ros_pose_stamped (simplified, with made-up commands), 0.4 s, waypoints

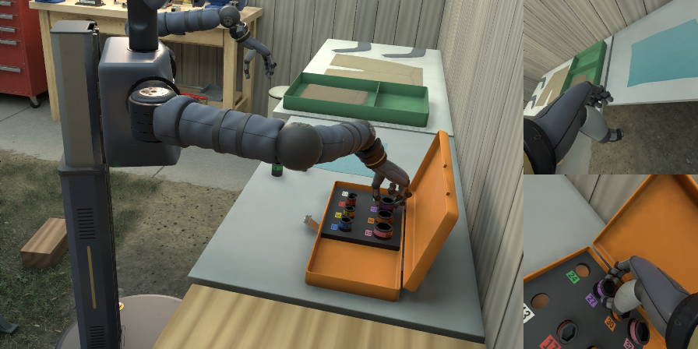R 667 -190 49, 0 2 -100, 99 -10 0, 30, tips 15 24 124, 24 70 125, 6 68 125, -11 43 56, -22 42 51. L 436 468 205, 0 0 -100, -100 -6 0, 60, tips 15 -9 124, 21 -84 126, 4 -85 125, -12 -85 122, -28 -87 109. Base. Camera 73 -1358 726, 19 88 -44, 98 -19 5
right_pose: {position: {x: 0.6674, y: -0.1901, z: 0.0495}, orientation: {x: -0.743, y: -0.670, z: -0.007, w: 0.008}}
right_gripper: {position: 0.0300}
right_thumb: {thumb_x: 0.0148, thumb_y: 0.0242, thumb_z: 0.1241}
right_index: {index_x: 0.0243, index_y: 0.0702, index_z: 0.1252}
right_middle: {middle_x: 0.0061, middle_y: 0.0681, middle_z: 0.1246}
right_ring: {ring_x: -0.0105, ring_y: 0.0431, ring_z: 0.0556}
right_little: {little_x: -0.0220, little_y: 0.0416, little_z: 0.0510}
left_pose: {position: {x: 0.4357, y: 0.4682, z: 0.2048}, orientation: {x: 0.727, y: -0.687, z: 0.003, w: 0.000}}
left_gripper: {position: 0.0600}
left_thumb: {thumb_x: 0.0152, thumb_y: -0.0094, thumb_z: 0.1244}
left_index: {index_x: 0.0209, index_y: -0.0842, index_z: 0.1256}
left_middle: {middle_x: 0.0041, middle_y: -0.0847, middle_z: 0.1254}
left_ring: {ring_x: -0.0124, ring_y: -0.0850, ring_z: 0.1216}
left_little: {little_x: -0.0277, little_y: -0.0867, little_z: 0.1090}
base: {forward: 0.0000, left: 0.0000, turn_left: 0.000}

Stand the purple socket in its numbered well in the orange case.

right_pose: {position: {x: 0.6677, y: -0.1898, z: 0.0426}, orientation: {x: -0.742, y: -0.670, z: -0.007, w: 0.007}}
right_gripper: {position: 0.0155}
right_thumb: {thumb_x: 0.0168, thumb_y: 0.0428, thumb_z: 0.1191}
right_index: {index_x: 0.0224, index_y: 0.0582, index_z: 0.1222}
right_middle: {middle_x: 0.0060, middle_y: 0.0621, middle_z: 0.1226}
right_ring: {ring_x: -0.0108, ring_y: 0.0434, ring_z: 0.0553}
right_little: {little_x: -0.0213, little_y: 0.0408, little_z: 0.0514}
left_pose: {position: {x: 0.4356, y: 0.4686, z: 0.2046}, orientation: {x: 0.727, y: -0.687, z: 0.003, w: 0.000}}
left_gripper: {position: 0.0602}
left_thumb: {thumb_x: 0.0154, thumb_y: -0.0091, thumb_z: 0.1245}
left_index: {index_x: 0.0209, index_y: -0.0839, index_z: 0.1256}
left_middle: {middle_x: 0.0041, middle_y: -0.0842, middle_z: 0.1254}
left_ring: {ring_x: -0.0124, ring_y: -0.0854, ring_z: 0.1216}
left_little: {little_x: -0.0274, little_y: -0.0865, little_z: 0.1095}
base: {forward: 0.0002, left: -0.0002, turn_left: 0.000}
